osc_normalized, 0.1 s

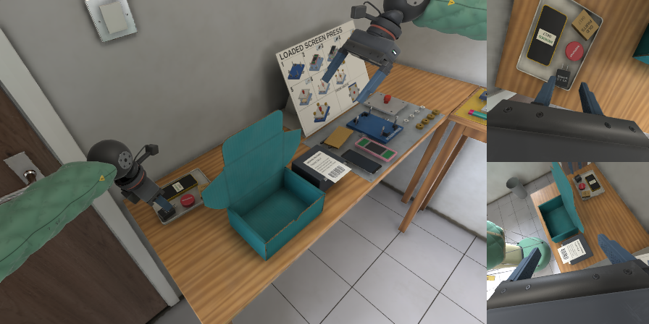R 662 -221 312, 3 64 -77, 100 -6 0, 110. L 790 266 75, 9 -27 -96, -95 -32 1, 46. Base. Camera 247 251 639, 67 -30 -68, -48 -87 -9

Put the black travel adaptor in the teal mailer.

[-0.002, 0.001, 0.001, 0.000, 0.000, 0.000, -1.00, 0.016, 0.003, -0.014, 0.008, 0.003, -0.022, 0.16, 0.000, 0.000, 0.000]
